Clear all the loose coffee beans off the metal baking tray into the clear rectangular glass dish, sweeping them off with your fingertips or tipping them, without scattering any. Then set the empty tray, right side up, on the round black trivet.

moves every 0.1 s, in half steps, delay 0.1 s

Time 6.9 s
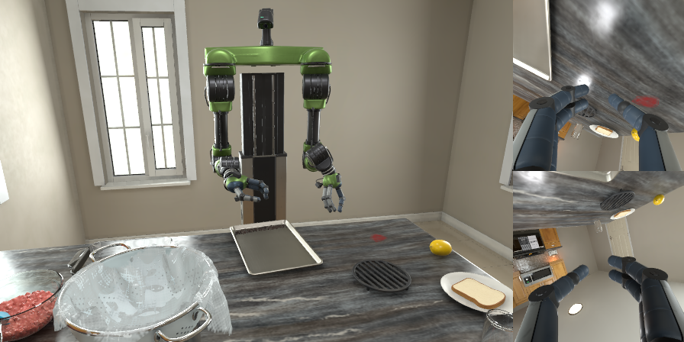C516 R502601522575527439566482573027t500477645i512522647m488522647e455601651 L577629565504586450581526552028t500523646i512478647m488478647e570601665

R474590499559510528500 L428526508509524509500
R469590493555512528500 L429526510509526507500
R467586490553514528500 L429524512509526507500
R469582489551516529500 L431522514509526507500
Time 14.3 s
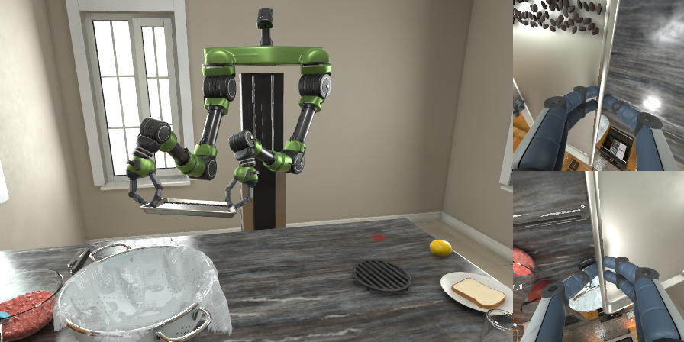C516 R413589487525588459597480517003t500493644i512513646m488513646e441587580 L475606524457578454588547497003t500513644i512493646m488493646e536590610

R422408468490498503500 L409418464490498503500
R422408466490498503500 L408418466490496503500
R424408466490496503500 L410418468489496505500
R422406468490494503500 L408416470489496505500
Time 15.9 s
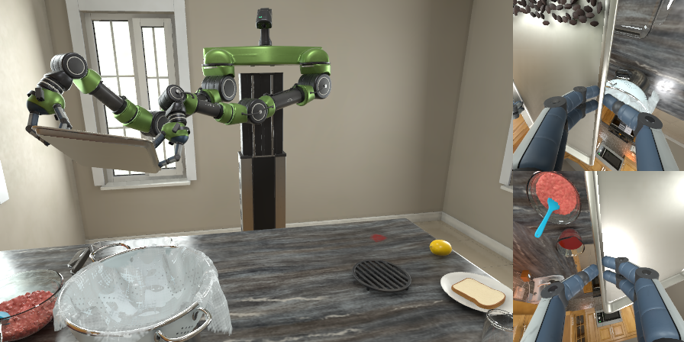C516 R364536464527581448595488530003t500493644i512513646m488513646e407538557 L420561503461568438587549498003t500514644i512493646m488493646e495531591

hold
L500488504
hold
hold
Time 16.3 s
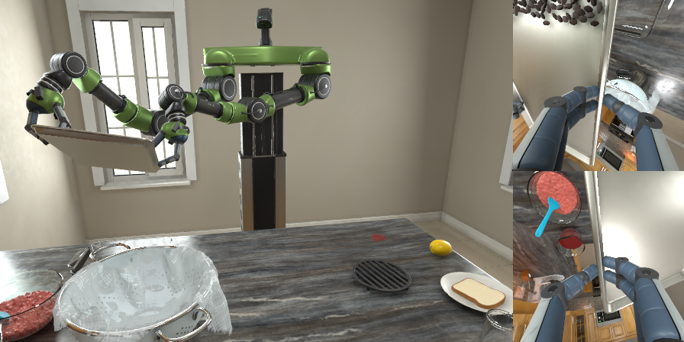C516 R363536464527581447595488530003t500493644i512513646m488513646e407537557 L420561503461568438587549498003t500514644i512493646m488493646e495530591

hold
R507502505 L502494504
R507510505e500512500 L502502504e498498498
R507522507e498524500 L502516504498500502500e498510496
R507534507e498536500 L502528502e498522496
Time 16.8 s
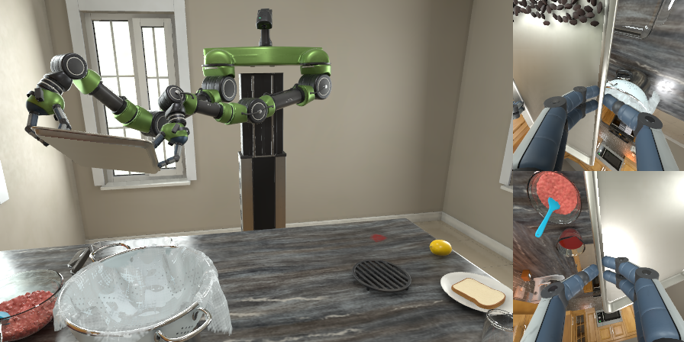C516 R363538464527581447595488530003t500493644i512513646m488513646e407538557 L420563503461567438587549498003t500514644i512493646m488493646e495531591

R507544505e500544500 L502536502e498528496
R507556505e500552502 L502546502e498536498
R507558505e500554502 L500548504e498538498
R507554505e500554500 L500548504e498538498
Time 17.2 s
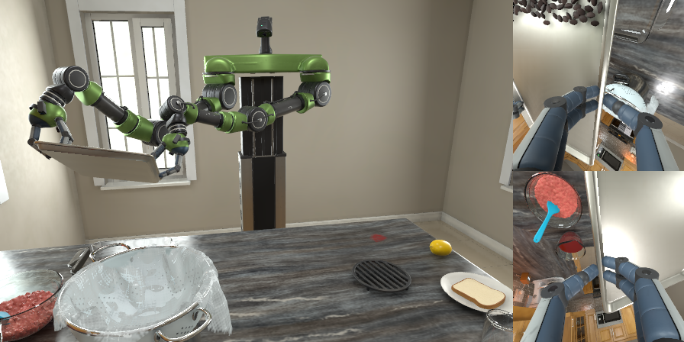C516 R363547464527581447595488530003t500492644i512513646m488513646e407547557 L420572503461567438587549498003t500514644i512493646m488493646e495539591

R507552507e500552500 L500546504e498536498
R507550507e500552500 L502542504e498534498
R507548507e500550500 L502540504e498534498
R507544505e498546498 L502536504e498532496
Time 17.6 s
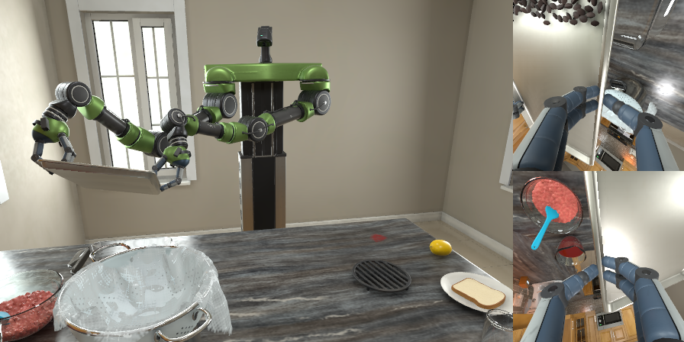C516 R363556464527581447595488530003t500492644i512513646m488513646e407557557 L420582503461567438587549498003t500514644i512493646m488493646e495549591

R507546505e498546498 L502538502e498532496
R507546505e498548498 L502538502e498532496
R507550505e500552500 L502544502e498536498
R507550505e500552500 L500544504e498536498
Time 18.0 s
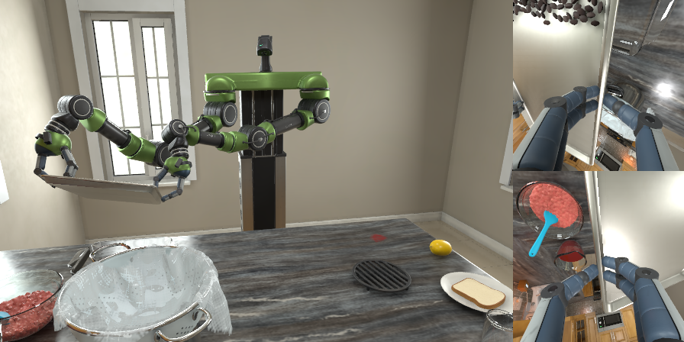C516 R363567464527581447595488530003t500492644i512513646m488513646e407566557 L420592503461567438587549498003t500514644i512493646m488493646e495559591

R507548505e500550500 L500542504t500480490m500512494e498536498
R507548505e500550500 L500540504e498536498
R507548505e500550500 L502540504e498536498
R507546505e500548500 L502538502e498532498
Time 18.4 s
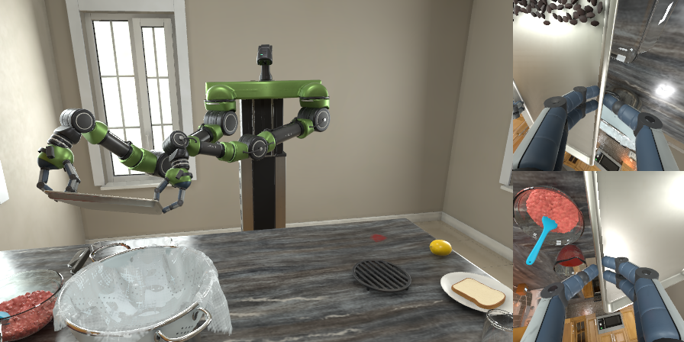C516 R363577464527581447595488530003t500492644i512513646m488513646e407576557 L420602503461567438587549498003t500514644i512493646m488493646e495568591

R507546505e498548500 L502538502e498532498
R507546505e498548500 L500538502e498532498
R507546505e498548500 L500538504e496534498
R505540506e498544498 L500532504e496532498
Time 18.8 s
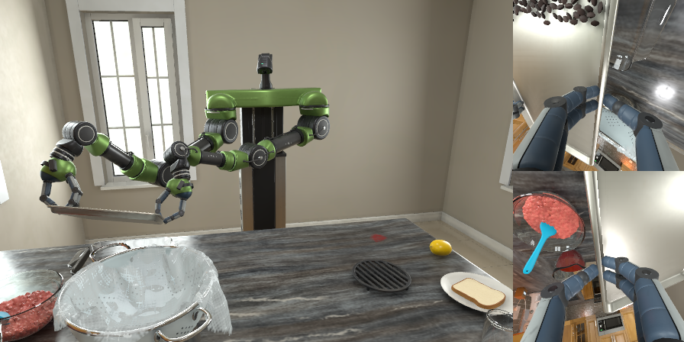C516 R364585464527581447595488530003t500492644i512513646m488513646e407586557 L420610503461567438587549498003t500514644i512493646m488493646e495578591

R505530506e498536498 L500524502e496526496
R507518505 L502512502
R507506505
hold
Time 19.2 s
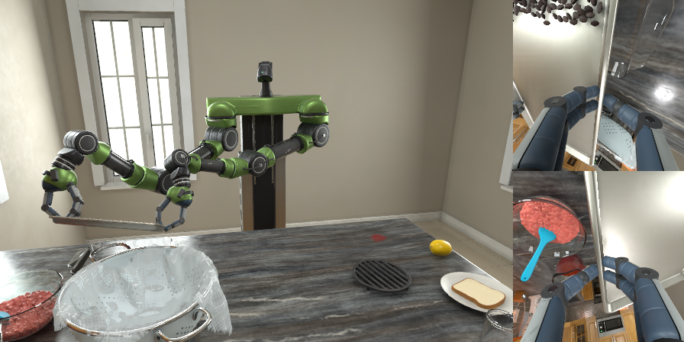C516 R363592464527581447595488530003t500492644i512513646m488513646e407593557 L420617503461567438587549498003t500514644i512493646m488493646e495586591

hold
hold
hold
R503490506496500500500 L498490496494502503500
R499482508490502501500 L497488490488502503500
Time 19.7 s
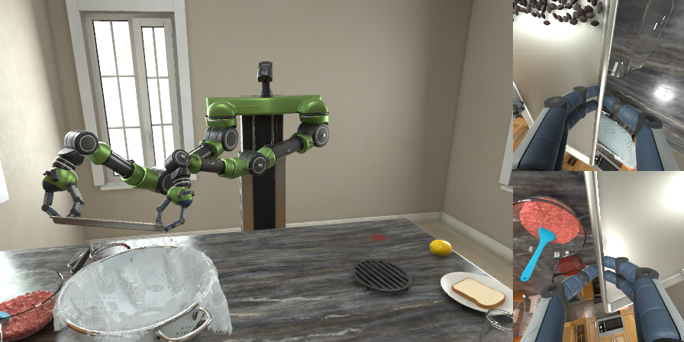C516 R364592464527581447595488530003t500492644i512513646m488513646e407593557 L420617503461567438587549498003t500514644i512493646m488493646e495586591

R497476508486504504500 L496492484485504506500
R497474508482506504500 L494496479481506506500
R499474508479506506500 L495506474477506509500
R501478510477506507500 L495510470477506509500
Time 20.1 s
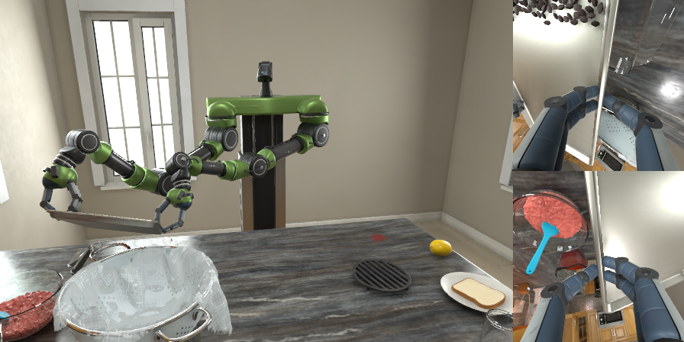C516 R362589464524577441596492528003t500492644i512513646m488513646e407596558 L419618500458562434586550493003t500514644i512493646m488493646e496589591

R503480510477506509500 L496512468475508509500
R505478511477506509500 L498510468475508511500
R511476511479506510500 L500508468477508511500
R515474512479508510500 L503504470479508512500
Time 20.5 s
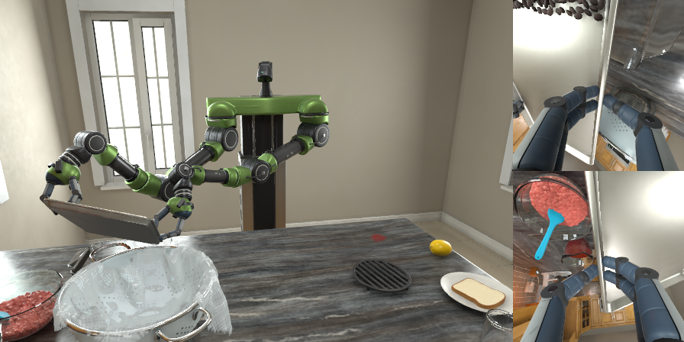C516 R361585465518569430597500525003t500493644i512513646m488513646e408603561 L418622494453550428583552482003t500514644i512493646m488493646e498595592

R517472512481508508500 L505498469479508510500
R516472514481508508500 L505494471479508510500
R510472519481506506500 L503488475479508508500
R507474523480506504500 L502484482478508504500
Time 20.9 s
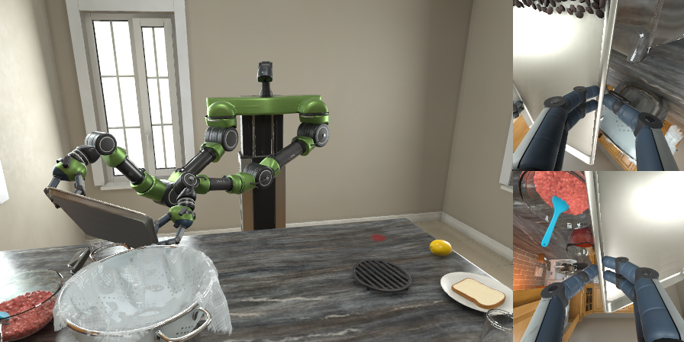C516 R363581466511561422598508520003t500493644i512513646m488513646e410609563 L419624488447539425579554472003t500514644i512493646m488493646e501601591

R501478528480506500500 L500480486478508502500
R500480532480506498500 L499480490480508500500
R498482536480506498500 L499478492480506500500
R498482538480506498500 L497476494478506500500
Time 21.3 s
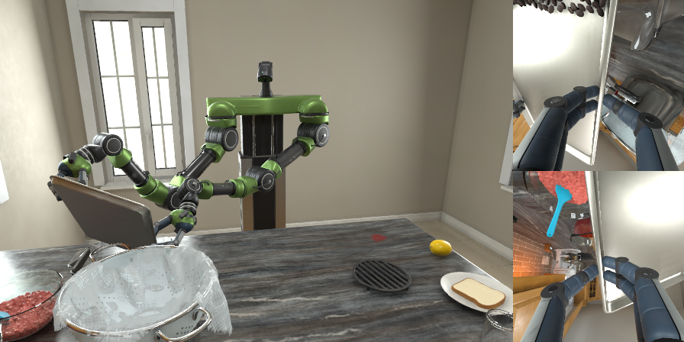C516 R362578469507553415598511515003t500493644i512513646m488513646e411615566 L419623485443530424577552463003t500514644i512493646m488493646e503604591

R496484541480506498500 L498476496478506498500
R497486543479506496500 L496476500478508498500
R495488545479506496500 L496476502478506498500
R493492549479504496500 L497476506477506496500
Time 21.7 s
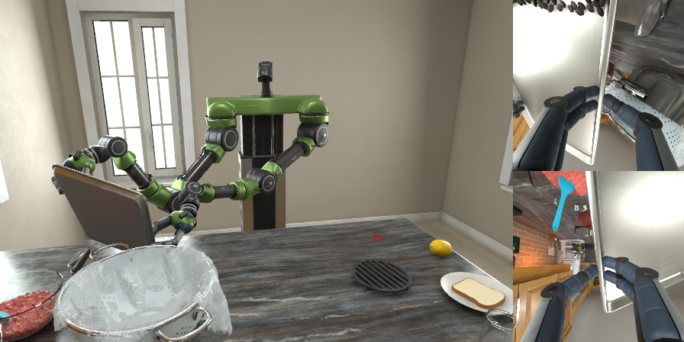C516 R361575476504541409599511509003t500493644i512513646m488513646e411621571 L418621483440521423576544453003t500514644i512493646m488493646e504607592

R494494551479504494500 L495476511477504496500
R492496553477504494500 L494476515477504496500
R492500555477504494500 L494478517477504496500
R492502557477504494500 L494480517477506496500
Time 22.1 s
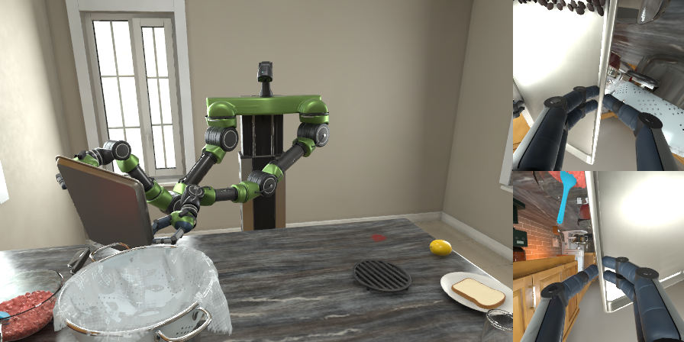C516 R358574484502529404600508505003t500493644i512513646m488513646e411627578 L418618484438513422576536446003t500513644i512493646m488493646e505610593

R492504559477504494500 L494482519475506497500
R493506563475504495500 L492482521473506497500
R495508565473504497500 L492484523473506497500
R495510567473504497500 L493482525473506497500
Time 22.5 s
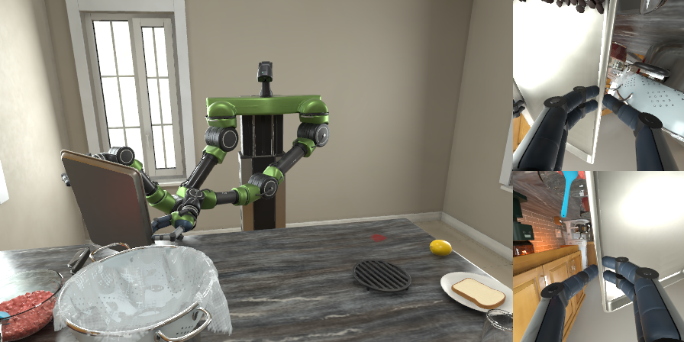C516 R356576494501515401600505502003t500493644i512513646m488513646e413635587 L417617486436504423575525439003t500513644i512493646m488493646e506614595

R499512566473504497500 L495484525473506497500
R499512566473506497500 L495484527474506499500
R501512566474506499500t500520489i500487494m500487495 L495484527474506499500
R504514568474506499500 L495484527474506499500
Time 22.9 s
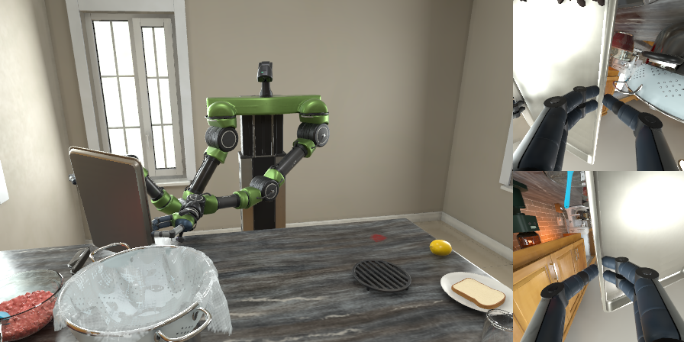C516 R354578504498502400600503498003t500493644i512513646m488513646e418643597 L416616489434496425574515434003t500513644i512493646m488493646e507618598

R504514570474504499500 L495482529472506499500
R506514572472504499500 L495482531472506499500
R506512574472504499500 L498478534470506501500
R508510576470506499500 L498474536468506502500
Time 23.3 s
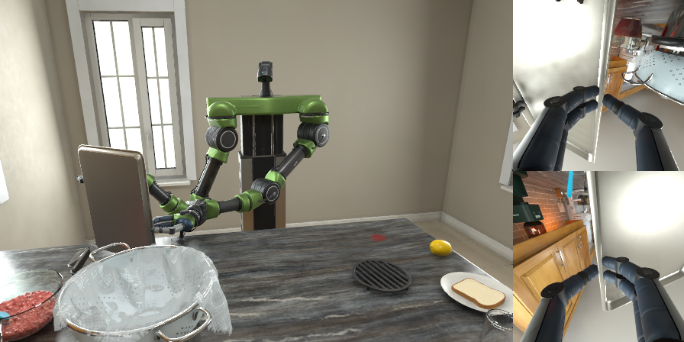C516 R354581518495484401600501494003t500493644i512513646m488513646e425650607 L415615494431484429571501430003t500513644i512493646m488493646e509621600

R511508577468504502500 L498472540466504504500t500480489i500513494
R511508579466504502500 L499472542466504504500
R511512577466504504500 L499474542466504504500
R510516571468504504500 L498478540468506504500
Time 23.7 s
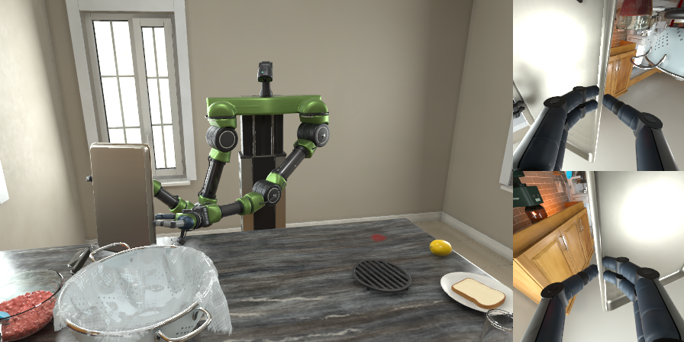C516 R354583531492466406600499492003t500493644i512513646m488513646e435655616 L415612500430471435570488429003t500513643i512493646m488493646e510624602

R511516561472504503500 L498484536472506503500
R509516547478504502500 L499488530478504502500
R507510529486502502500 L498488520486502502500
hold
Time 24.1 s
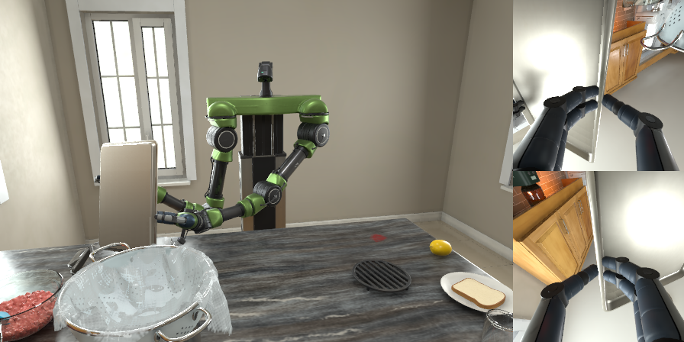C516 R355586542490451413599499489003t500493644i512513646m488513646e444658623 L415610505428460443568477430003t500513643i512493646m488493646e511625602

R505496506
hold
hold
hold
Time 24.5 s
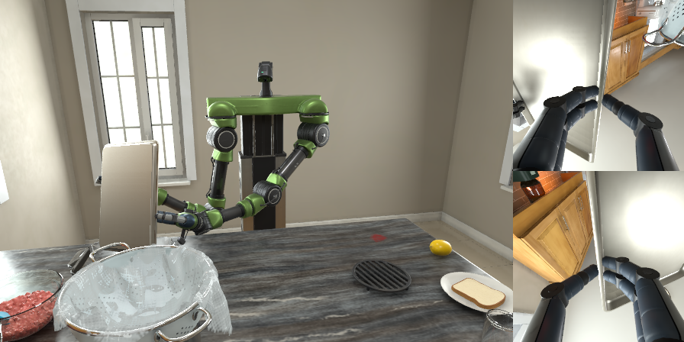C516 R355587544490449415599499489003t500493644i512513646m488513646e446658624 L414610506428459444568476431003t500513643i512492646m488492646e511625602

hold
hold
Lt500481491
hold
